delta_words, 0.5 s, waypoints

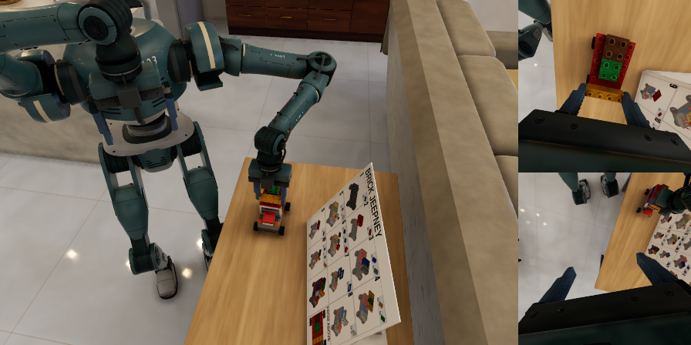R -234 424 550, 0 100 0, 95 0 32, 110. L 8 796 706, 0 100 0, 97 0 -24, 63. Base. Camera 929, -2 70 71, 100 3 0

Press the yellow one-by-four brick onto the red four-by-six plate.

R right 0 L left 1 down 11 away 1 cw 1 close 10 B500500500
